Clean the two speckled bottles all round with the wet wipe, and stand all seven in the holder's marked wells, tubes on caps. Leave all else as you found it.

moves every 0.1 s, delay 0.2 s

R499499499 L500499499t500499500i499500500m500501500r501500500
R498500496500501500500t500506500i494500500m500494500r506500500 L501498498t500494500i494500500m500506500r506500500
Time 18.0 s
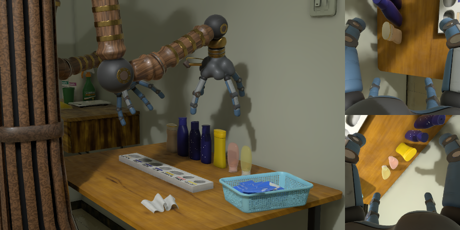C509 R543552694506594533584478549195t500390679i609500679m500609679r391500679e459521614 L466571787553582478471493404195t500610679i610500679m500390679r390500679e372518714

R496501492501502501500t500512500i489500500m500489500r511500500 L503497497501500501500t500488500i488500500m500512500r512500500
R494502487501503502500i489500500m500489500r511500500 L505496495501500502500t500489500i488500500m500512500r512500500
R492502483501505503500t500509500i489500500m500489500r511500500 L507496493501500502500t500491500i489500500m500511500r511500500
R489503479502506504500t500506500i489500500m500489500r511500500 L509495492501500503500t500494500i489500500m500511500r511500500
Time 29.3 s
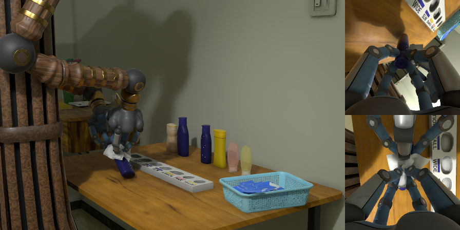C509 R453591681478590538593531480000t500490681i513503681m502510680r488498680e396504584 L447592695538564433590492543025t500522678i524502679m503478678r480499677e336501703

R510524472511500506500t500524485i467498478m498471480r530502480 L501498497501503497500
Rt500525484i465498477m498470479r531503479 L501497499501503497500
R495497510495500498500t500526484i464498476m498469478r532503478 L501498500501503497500
R487483529487500494500t500527483i463498475m498468477r533503477 L501499500501503497500
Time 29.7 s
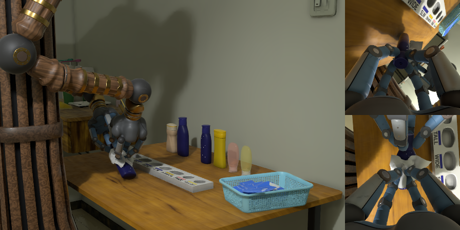C509 R456596675473583549591539484000t500490681i513502681m502510680r488497680e397504581 L447593694538563433591485538025t500522677i525504679m506477678r481496677e336501704

R488483529489500494500t500527482i463498474m498467476r534502476 L501499499501503498500
R495493515t500528482i462497473m498466475r535502475 L501499497500502498500
R504510491505500503500t500528481i461497472m498465474r536502474 L502499497499499500500
R512526469513500508500t500529480i460498471m498464473r537502472 L502498497498497504500
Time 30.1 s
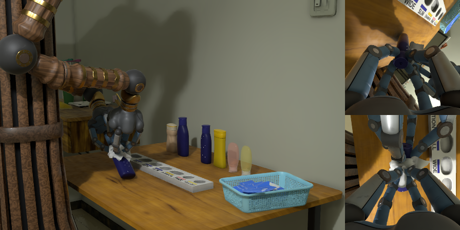C509 R453592682478589539593532480000t500490681i513503681m502510680r488498680e397505584 L447593694538564433592480533025t500522677i526504679m507477678r481496677e335501705

R518535457518500511500t500530480i459498470m498463472r538502472 L502497497497496505500
R521539460520500511500t500531479i458498469m498462471r539502471 L502497498496495505500
R517531471516500509500t500531478i457498467m498462469r540502469 L501499500498498502500
R508518486508501505500t500532478i456498467m498461469r540503469 L501500500502504496500e499500507
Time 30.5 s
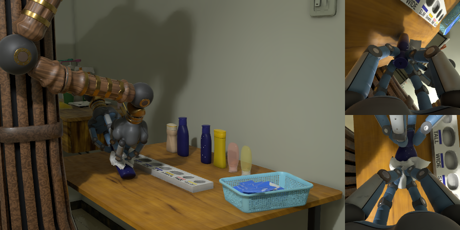C509 R457599672469579553589543486000t500490681i513502681m502510680r488498680e399505581 L447592694538564433592484537025t500522677i526504679m507477678r481496677e336501704

R496502505497500499500 L500501500504508492500
R485484523486500492500 L500502501504507492500
R479471537481500489500 L500502500502505494500
R478466543480500488500 L500501498501505495500
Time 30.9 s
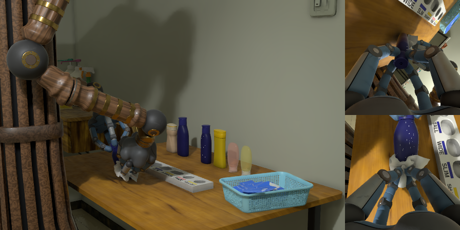C509 R461605665464569563586551492000t500490681i513502681m502509680r489497680e404508582 L447592694538564433592479532025t500522677i525504679m507478678r481496677e335501705

R482470540483500490500 L501500497502505495500
R491483525491500495500 L502500496503506493500
R501501504500500500500 L502500496504507492500
R509520480510500506500 L502500497503506494500
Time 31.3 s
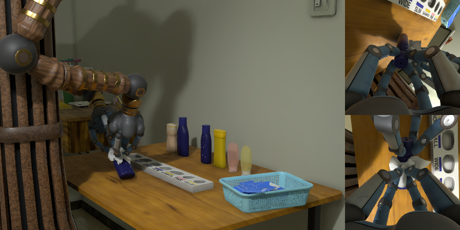C509 R453593680477589540592533480000t500490681i513502681m502510680r489497680e397504582 L447593695538563433592470524025t500522677i526504679m507477678r481496677e335501707

R515533463516499510500 L502499497502505495500
R518539459519499512500 L502498498502505495500
R519538464519500512500 L502499498503505495500
R514524479512501507500 L502499499503506494500
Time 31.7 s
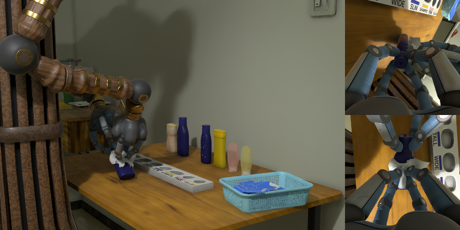C509 R456598675472582550590540485000t500490681i513502681m502509680r489497680e399505581 L447593694538563432591460514025t500522677i526504679m507477678r481496677e334501709

R507508495 L501500499505508491500
R506498504 L500501499510516482500e496498514
R509494506498500499500 L499501499514524474500
R507495505 L499500499510518480500i463499476m497534477r532501477
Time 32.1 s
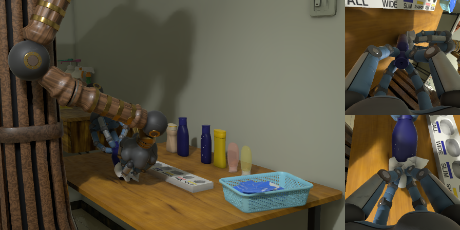C509 R462607665464567564585552493000t500490681i513502681m502509680r489497680e406509582 L447593694538563433587451503025t500522678i525503679m505478678r480498677e334500710

L500500500504507492500
Li465501477m501535477r534499477
Lr535499475
hold
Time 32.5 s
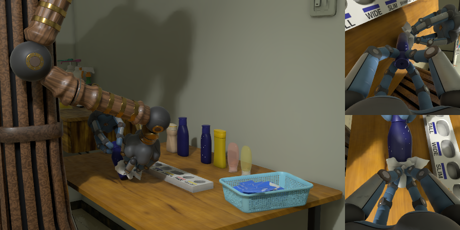C509 R464605667464569563585551492000t500490681i513502681m502509680r489497680e407509582 L447593694538563432569432476025t500522678i524501678m502477678r479499678e332499716

R501500500 L500500499506510490500
R502500499 L500499499513522477500i465502478r534498476
R501502499501500500500 L500499499514523475500e496497520
R499504500501500501500 L500500499511518481500i465504477m503535476r534497476
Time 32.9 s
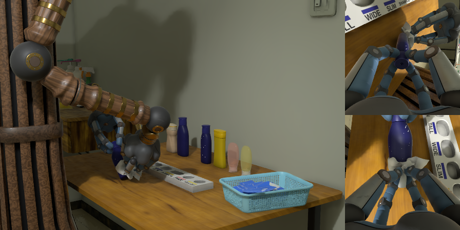C509 R465605667464569563586551492000t500490681i513502681m502509680r489497680e407509582 L447592694538563432563429469025t500522678i524501678m503477678r479498678e332499717

R493495511494500498500 L501500499506510490500
R484481528485499492500i457498467m498462470 L501501498501502499500t499476485i467507478m508534476r535493475
R476471540481499489500i456498467 L501502497498497503500t499476485
R471468544480500489500 L502502497496495505500t499476486i467507479
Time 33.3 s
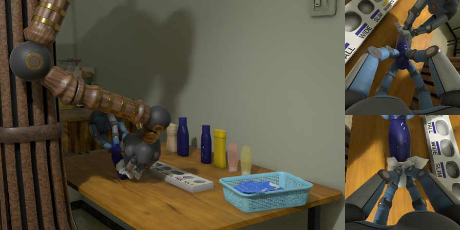C509 R464603667465571561586550491000t500490681i513502681m502509680r489497680e406509582 L447591694538563433532423445025t500522678i523500678m500477678r478500678e330498723

R475476535485500491500 L502501495496495506500t499478487i465507478m504536476r535496476
R486491519m498461469 L504500494497495505500t499480488i464506477r534500477
R502508498503500502500 L504500495497496504500t499481488m496537476r530503479
R515523479511500507500 L503499495498498503500t500480488i461496475m489537476r528509481
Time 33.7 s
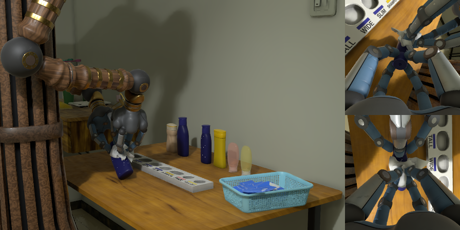C509 R455591682478589539593532480000t500491681i513503681m502510680r489498680e401506582 L446592695538563433541423451024t500519676i526503679m509475678r482492676e330498721

R518526475512500507500 L502498496498498503500
R511519486t500531479i458498469m498463471r539503471 L502497497498498503500
R497503506497500498500t500531478i457498467m498462470r540503469 L502498498498498503500
R482487523488500493500t500532478m498461469 L502499498498498502500
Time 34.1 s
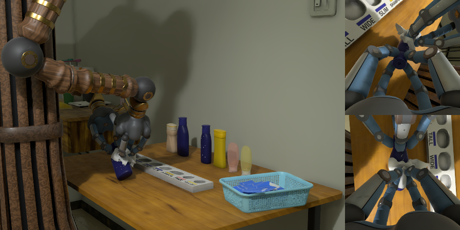C509 R459595677472583549590540484000t500490681i513502681m502509680r489497680e402507581 L447593694538563433549424456025t500519677i526501680m506475679r481495676e331499720

R478483527488500493500i456497467 L502499498498498501500i463501475r532503478
R487492516494501496500 L502498497498498501500
R503508496503500501500 L502498497500500500500
R517523476512500507500 L503498496502503497500
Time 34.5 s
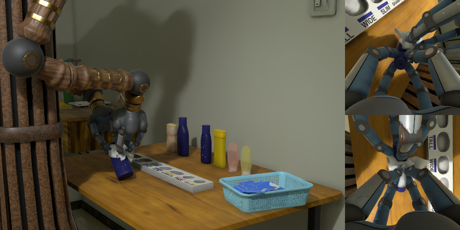C509 R455591682477589539593532480000t500491681i513503681m502510680r489498680e401507582 L446593694538563432553425460025t500520677i525500679m503475679r480496677e331499719

R525535463517500511500 L503497496503505495500
R524542459520500512500i457498467m498462470 L502496497503505494500
R520535468518501510500 L502498498501502497500
R510521484510501505500i456498467r540503469 L501500499497497503500
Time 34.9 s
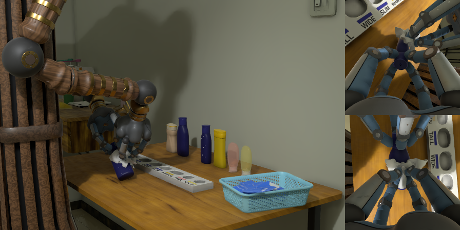C509 R460598675470580551589543486000t500490681i513502681m502509680r489497680e403507580 L446593694538564433550425457025t500520677i524497679m499475679r479499677e331499720

R499504503499500499500 L501501499495493507500
R488485523487500493500m498461470 L500502499496493507500t500477486i467504478m505535478r536498477
R479472536480500489500 L500502498497494506500
R473466540480500488500m498461469 L501501498497496505500
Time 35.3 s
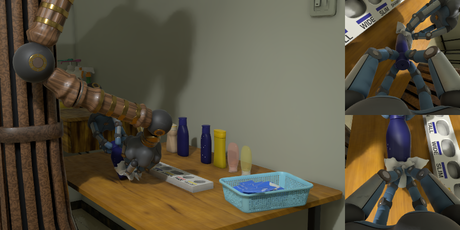C509 R465605667464568563585552493000t500490681i513502681m502509680r489497680e408510581 L447592694538563432554426461025t500521678i522497678m496476678r477502678e331499718

R474469537483500489500 L502501497497496504500e503501500
R483482523490501493500 L504500496496494506500
R496499505499500499500 L504500496495493507500m503536476r536499476
R511518484509500506500 L503499497498497503500t500478486i465503477m502537476r535500477
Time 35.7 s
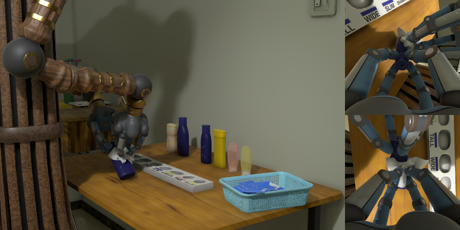C509 R456593681477588540592533481000t500491681i513503681m502510680r489498680e402507580 L446593695538563433563429469025t500521677i522497678m497476679r477500678e331499717

R522533469516500510500 L503498497501501499500
R525540462520500511500 L502498497502503497500
R521538465519500511500 L502498497502504496500
R506515489506501503500 L502499498500501499500
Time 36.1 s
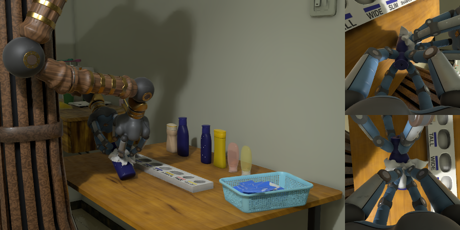C509 R459597677472582549590540484000t500491681i513503681m502510680r489498680e403507580 L447593694538563433568431474025t500520677i523497678m498475679r478499678e332499716

R491492515492501495500 L501500499497497504500
R493498508497500498500 L500501499496494507500
R505517486509500505500 L501502498495492508500
R507520483510500506500 L502501497495492508500
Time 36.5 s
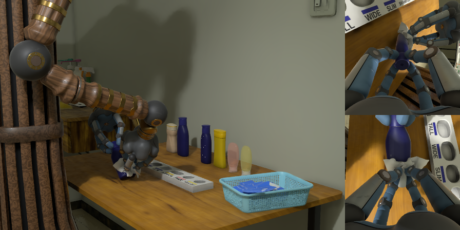C509 R463603671467575557588547488000t500491681i513503681m502510680r489498680e406508579 L447592694538563433568432474025t500521678i522497678m498476678r477500678e332499716

R501510494503500502500 L502501497495493508500
R490493512492500496500 L502502498496494506500
R481477529484500491500 L501502498497496504500
R475467539481500488500 L500502497498497503500i465500476m500535477r535501477
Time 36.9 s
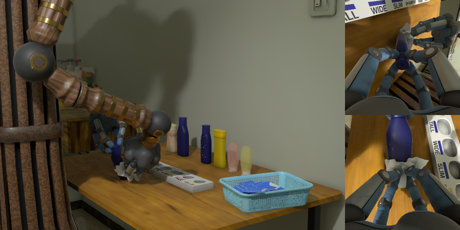C509 R464607667464568564585552493000t500490681i513502681m502509680r489497680e409510580 L447592694538563432578439487025t500522678i522499678m499477678r478500678e333500713

R473465542481500488500 L501502497498497503500
R479474532486500491500 L502501496498498503500
R491489515 L503500495498498503500
R503509494504500503500 L503499496498498502500i464502476m501536476r535500477
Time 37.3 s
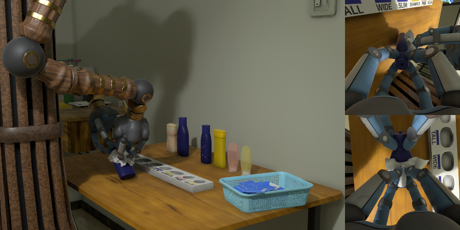C509 R456595679475587543592535482000t500491681i513503681m502510680r489498680e403506579 L446593695538564433582443493025t500521677i523498678m499476678r478499678e333500712

R514527474514500508500
R519532465517501509500
R516517471512501506500
R512498478506500503500
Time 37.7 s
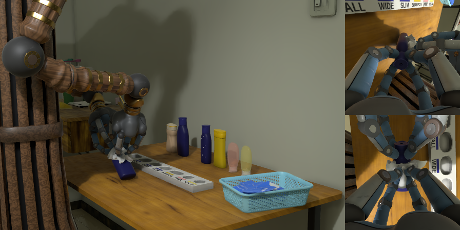C509 R456596678473585546591538484000t500490681i513502681m502509680r489498680e403506578 L447594694538563433584445496025t500521677i524499679m501476679r479498677e333500711

R514485476503500502500t500531478i457498467m498462470
R517479471503500502500t500526483i464498475m498469478r533502477 L500498501
R518475468503500502500t500528482i462498473m498466476r535503475 Le498499504
R519474466503500503500t500530479i458498469m498463472r538503471 L500498500
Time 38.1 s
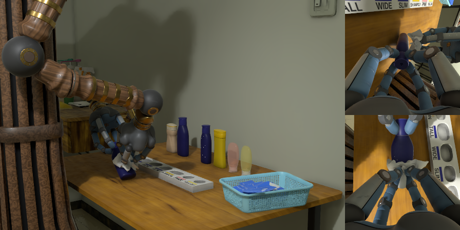C509 R463596667468576557588546488000t500490681i513502681m502509680r489497680e403505575 L447593693538563432584445496025t500521678i524500679m501476679r479499678e333500711

R519475467504500503500t500532478i456498467m498461470r541502469 L500498500
R516479473503500502500 L500498500
R509489486
R503497497
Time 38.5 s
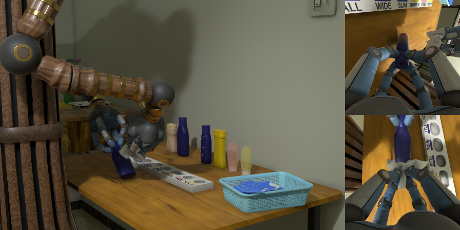C509 R470585653466572561587549490000t500490681i513502681m502509680r489497680e403504573 L447592694538563432584445496025t500521678i524500679m501476679r479499678e333500712

Ri457498467m498462470r540503469
R500500500t500526483i464498476m498469478r532503477
Rt500520488i473498483m498477485r524502485
Rt500518490i475498486m498480488r522502487
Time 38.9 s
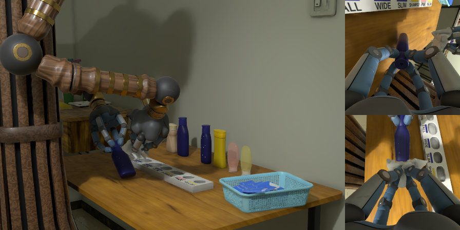C509 R473582649465571561586550491000t500490681i513502681m502509680r489498680e403504572 L447592694538563432584445496025t500521678i524500679m501476679r479499678e333500712

Ri475498485
R499501501 L501500500499499501500
R493511510m498479487 L500501500494491510500
R486523521 L499502501489481520500
R481530528t500520488i473498484m498477486r524502485 L499502501486477525500
R479532530t500522486i469498480m498474482r528502482 L500500500486477525500
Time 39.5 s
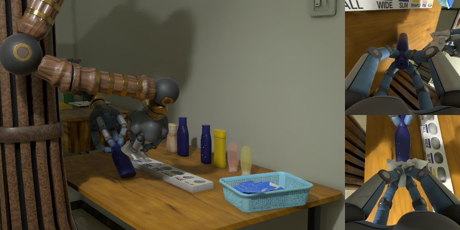C509 R471584651465571561586550491000t500490682i514502682m502510680r488498681e403504573 L447592694538563432587451503025t500521678i524500679m501476679r479499678e333500711

R480532528499500499500t500525484i465498477m498470479r532502478 L501500500486477525500e505502485
R482528526t500527482i462498474m498467476r535502475 L500500500487478524500
R483510524494500496500t500530480i459498470m498464473r538502472 L500500500492487514500
R484488523488500493500t500532477i456498466m498461469r541503468 L500500499498498503500
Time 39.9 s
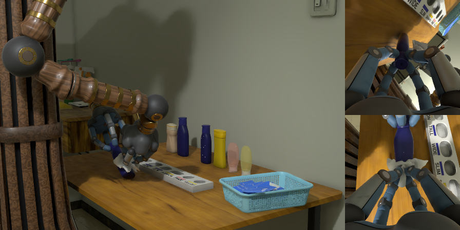C509 R463598663465571561586550491000t500490682i513502682m502510680r488498681e404506576 L447592694538563432590491543025t500521677i524500679m501476679r479499678e336501703

R480478529485500491500 L501501497501503498500i462497475m494536476r532505479
R480476533484500491500t500532478 L502501497502504497500
R487484524490500494500 L502501497503506494500
R496497510 L503501496504508492500i461495474m492536476r530506479
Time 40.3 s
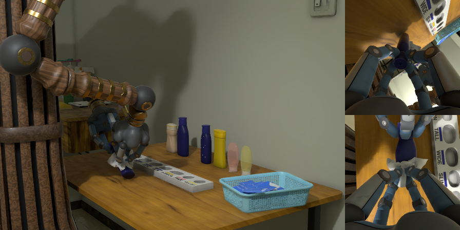C509 R456596673472583549590540484000t500491681i513503681m502510680r488498680e400504576 L446592694538563433586503552025t500521677i525502679m505476678r481496677e336501701

R506513491506500504500t500530479i458497469m498463471r539502470 L503500496503507493500
R514526475513500508500t500531479 L502499496502505495500
R518534468516501510500t500531478i457497467m498462470r540502469 L502499497502504496500
R518533470517501510500t500532478 L502499498503504495500
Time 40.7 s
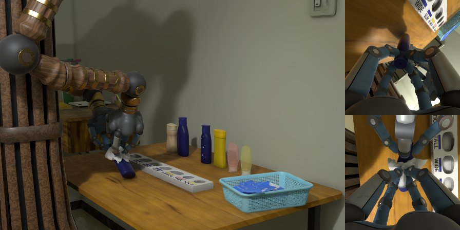C509 R454593677474586544592536483000t500490681i513503681m502509680r488498680e400504577 L446593694538563432590493544025t500521677i525502679m505476679r481497677e336501703

R511523482511500506500i456498467m498462470 L502500499504506494500t501478486i461494474m491537475r531508479
R502511496r540503469 L502501499504508492500
R492496513493500496500 L502502500503507493500
R483483526485500492500 L501502499502506495500
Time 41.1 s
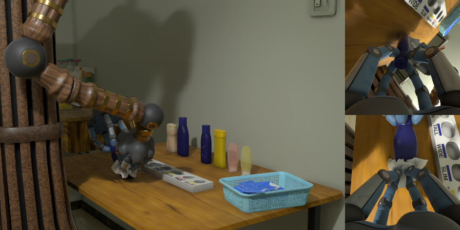C509 R460604666465570562586551492000t500490681i513502681m502509679r489497680e405507577 L446593694538564433592484537025t500521677i525502679m504476678r480496677e335501704

R478474535482500490500 L501502497502505495500
R479473536483500490500 L502501496502505495500
R486482525489500494500 L503500496503506494500t501478486i462494474m492537475r531508479
R496496510497500499500 L503500495503507493500
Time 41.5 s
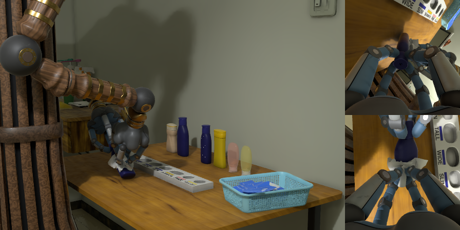C509 R456598674473583549590540484000t500491681i513503681m502510680r489498680e401505576 L446593695538564433592474528025t500521677i525501679m503476679r480497677e335501706

R506514490507499504500 L503500496503506494500e499500507
R514528473514499508500 L503500496502504496500e499500506
R519535466516500510500 L503499496502504496500t501478487r532506479e499500504
R519533469517500510500 L503499497502504495500t501478486i462497474m495537475e500500504
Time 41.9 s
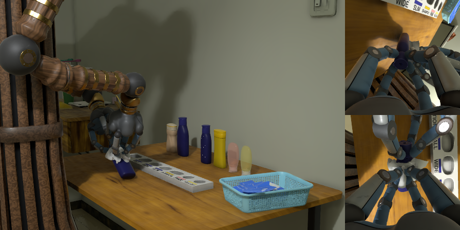C509 R453594678475586545592536482000t500490681i513502681m502509680r489497680e400505577 L446594695538563433592464518025t500521677i524499679m501476679r479499677e334501708

R514516478510500507500 L503500498502505495500t501478486r533505478
R508496487502500502500 L502501499503505496500t501478486i463497475
R509481487 L501501500503504496500
R513473480t500528482i462498473m498467476r535503475 L499499500503504495500t501478486i466500476m501537475r535501477
